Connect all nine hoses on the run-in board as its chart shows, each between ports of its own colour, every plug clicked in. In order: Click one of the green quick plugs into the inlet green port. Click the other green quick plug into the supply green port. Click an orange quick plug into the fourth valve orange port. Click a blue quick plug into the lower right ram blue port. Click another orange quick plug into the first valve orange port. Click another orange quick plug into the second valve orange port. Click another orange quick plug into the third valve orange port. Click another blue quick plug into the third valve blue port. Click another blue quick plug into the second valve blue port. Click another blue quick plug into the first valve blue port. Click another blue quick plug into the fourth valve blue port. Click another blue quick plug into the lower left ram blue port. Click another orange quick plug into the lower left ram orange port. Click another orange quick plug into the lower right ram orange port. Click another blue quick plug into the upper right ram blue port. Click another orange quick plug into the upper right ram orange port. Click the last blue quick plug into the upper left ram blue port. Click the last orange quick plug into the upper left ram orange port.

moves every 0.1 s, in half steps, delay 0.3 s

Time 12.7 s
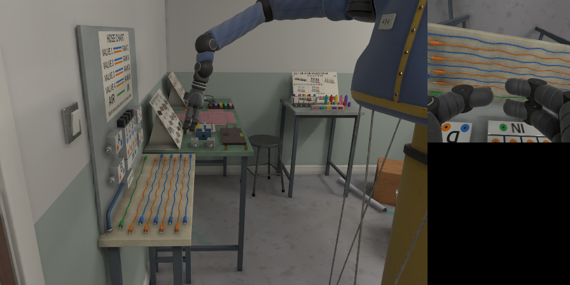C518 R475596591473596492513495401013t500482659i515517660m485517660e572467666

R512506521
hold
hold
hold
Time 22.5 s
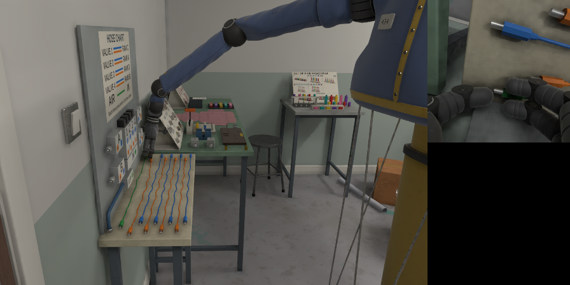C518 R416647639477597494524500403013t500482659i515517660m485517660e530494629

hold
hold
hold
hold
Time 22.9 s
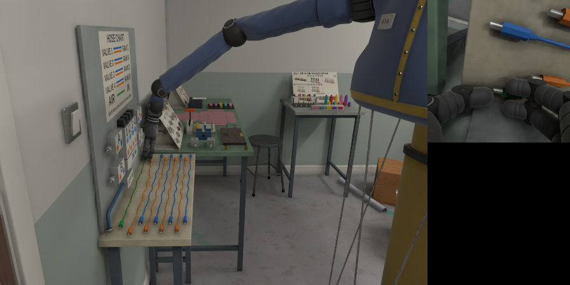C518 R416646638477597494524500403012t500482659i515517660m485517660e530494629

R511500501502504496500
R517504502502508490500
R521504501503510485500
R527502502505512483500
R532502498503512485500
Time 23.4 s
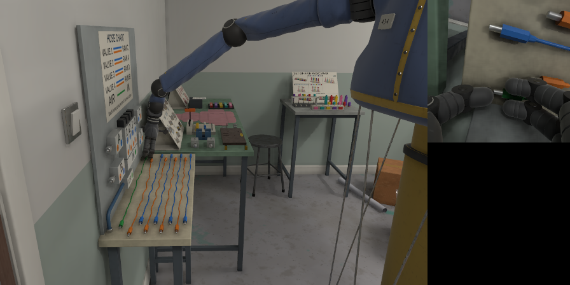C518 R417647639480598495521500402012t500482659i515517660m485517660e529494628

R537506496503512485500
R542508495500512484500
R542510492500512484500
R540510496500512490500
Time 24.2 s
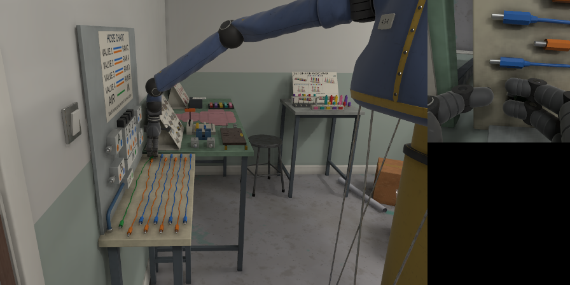C518 R426647644495600500503501400012t500482659i515517660m485517660e526496623

R529506495500506497500
R522504495500504497500
R515506496
hold
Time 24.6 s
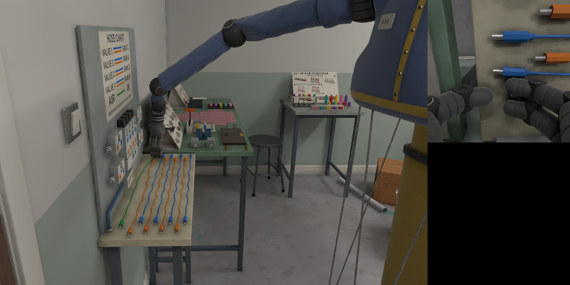C518 R430647645495600500496500400012t500482659i515517660m485517660e530495628

hold
R507498499
R507492499
R504482492503502500500m500501502
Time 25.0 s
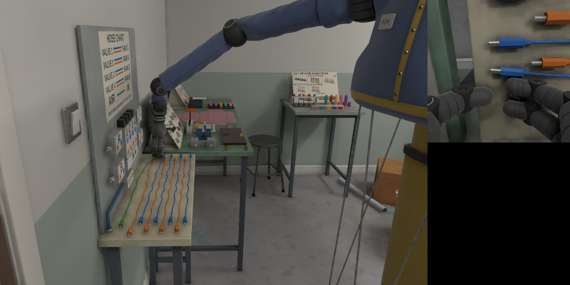C518 R432647644496600499495499400012t500482659i515517660m485516659e531494629

R499474480501506502500m500500501
R495472465501508502500m500499500
R493478459500508500500m500499499
R495488471
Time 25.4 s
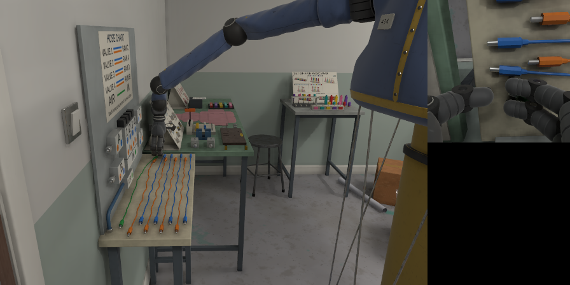C518 R432645643495600500494500400013t500482659i515517660m485518661e531493630

hold
hold
hold
hold
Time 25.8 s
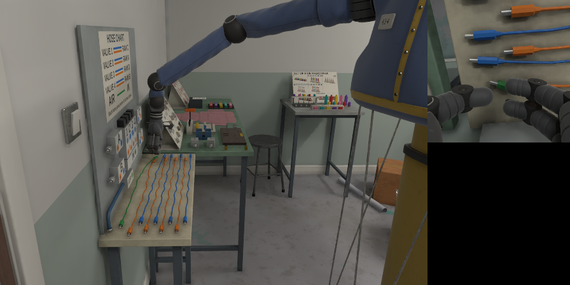C518 R429641637495600500489500401012t500482659i515517660m485517660e531490630

hold
R507500499500502500500
R507504502500506500500
R509508505502508499500
R509508505502508499500
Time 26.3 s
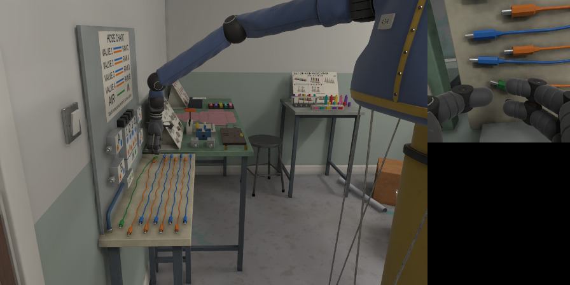C518 R429641637495600500490500401012t500482659i515517660m485517660e531490630

R509508508500510500500
R509508508500510500500
R511510507500510500500
R508510504500508500500
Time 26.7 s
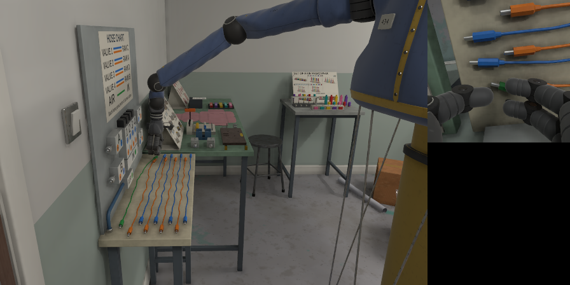C518 R430642637495600501485500401012t500482659i515517660m485517660e531491630

R508510504502506499500
R507510499
R507512499
R506512501
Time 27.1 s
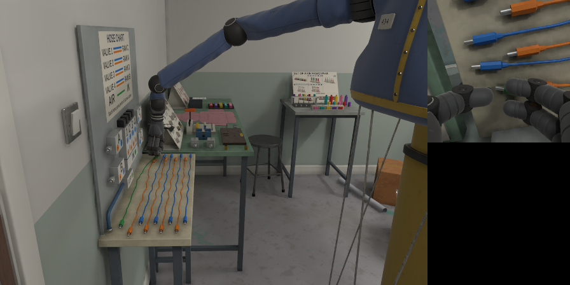C518 R430644639495600501478500402012t500482659i515517660m485517660e531494630

R506510501
R507510499
R507512499e467550437
R507498499e471546444
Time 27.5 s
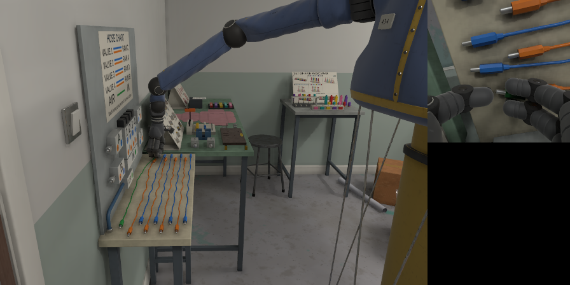C518 R430647639495600501477500403012t500482659i515517660m485517660e530495629

Rm500501501
hold
hold
hold
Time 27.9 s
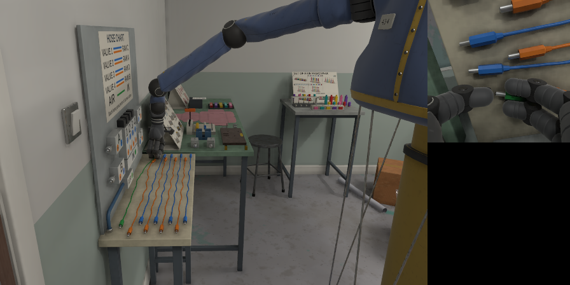C518 R430647639495600501477500403012t500482659i515517660m485516660e530496628

hold
R508500504500500500500
R510502510
R513502513500498500500i500500499m500501500
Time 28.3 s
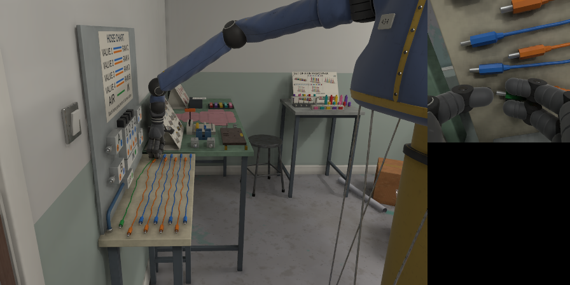C518 R430647639495600501477500403012t500482659i515517660m485517660e530496629

R514500514
R514500514500498500500
R514500514500498500500
R513500513502498499500
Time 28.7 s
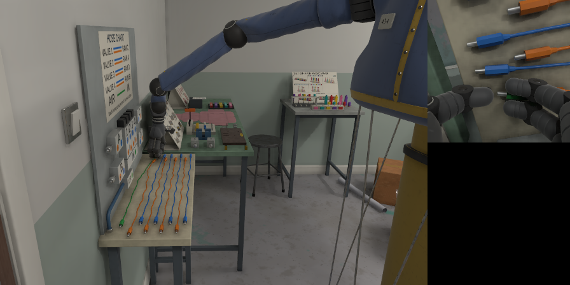C518 R431647642495600501478500402013t500482659i515517660m485517660e532496630

R512500511502498499500i500500501
hold
hold
hold
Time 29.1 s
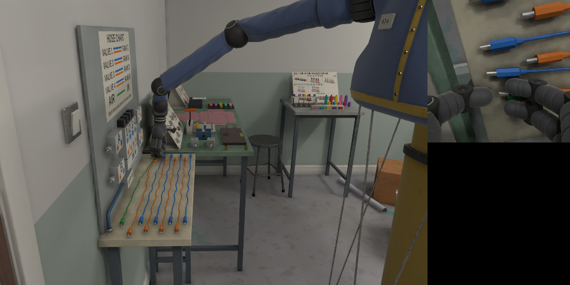C518 R433647644495600501480500402013t500482659i515517659m485518660e532495631

hold
Rm500499500
R507502502
hold
hold
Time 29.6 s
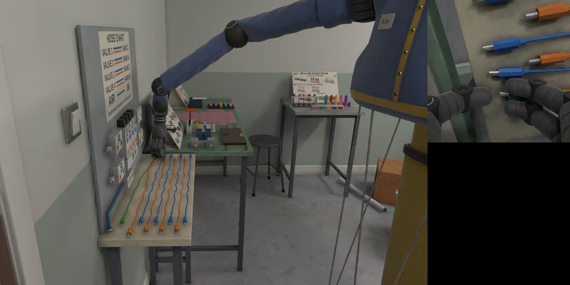C518 R433647645495600501481500402013t500482659i515517660m485518660e533495631

R507500499
hold
hold
R507496499
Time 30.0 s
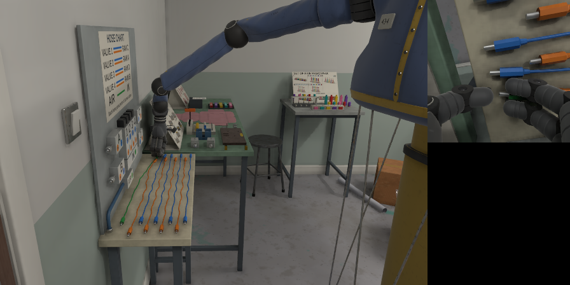C518 R433647645495600501481500402013t500482659i515517660m485517660e533495631

R507490499
R506482501
R506474501
R504478499500504500500
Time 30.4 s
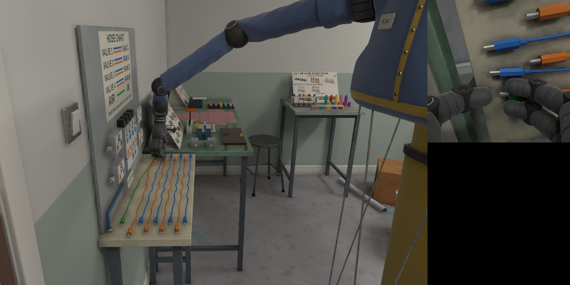C518 R433647645495600501481500402013t500482659i515517660m485517660e533495631

R505488496500510500500
R505498493498520501500
R505500493500530503500
R505500493500536503500
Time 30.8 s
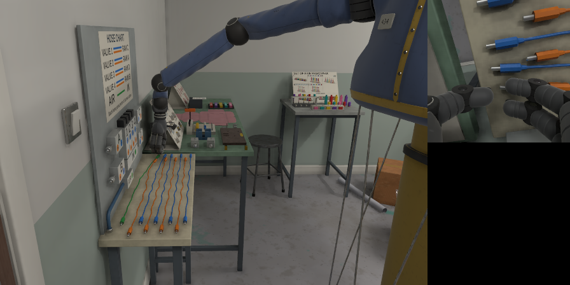C518 R433643645494600501479500402013t500482659i515517660m485517660e534492634

R504496492498538504500
R502496490498540504500
R504498489499540506500
R503498488499540506500
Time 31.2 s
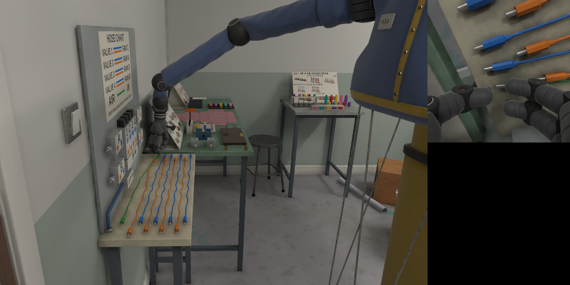C518 R432642644493600502461499408013t500482659i515517660m485517660e536493635

R502498490498538504500e476536460
R502498490498538504500e473534460
R501496492499540506500
R502498490501540504500
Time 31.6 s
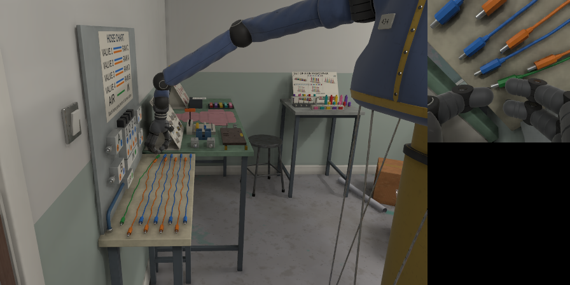C518 R432642642490599503437496423013t500482659i515517660m485517660e539495638

R502500490501540504500
R501500489501540504500
R501500489503540503500
R500500487504538505500
